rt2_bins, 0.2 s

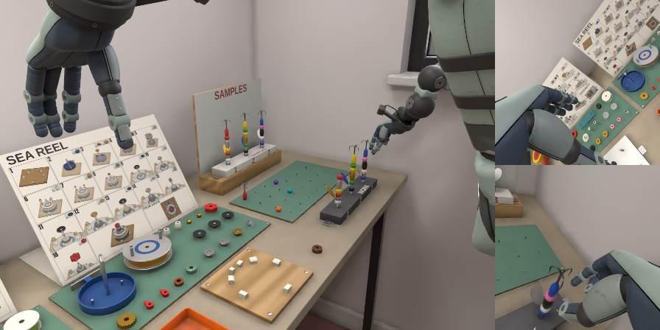R 445 -403 916, 37 22 -90, 51 -86 -1, 15, tips 13 20 104, 12 59 105, 5 36 62, -8 34 55. L 435 503 1198, -1 0 -100, -100 0 1, 81, tips 13 10 103, 18 -89 104, 3 -89 105, -11 -90 102. Base. Camera 107 697 1294, 56 -75 -36, -81 -59 -3

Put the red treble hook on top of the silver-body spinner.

0 124 127 147 128 128 128 206 128 128 128 128 128 128 128 128 128 128 128 128 127 127 128 128 128 128 0 128 128 128 128 128 128 128 128 128 128 128 128 128 128 128
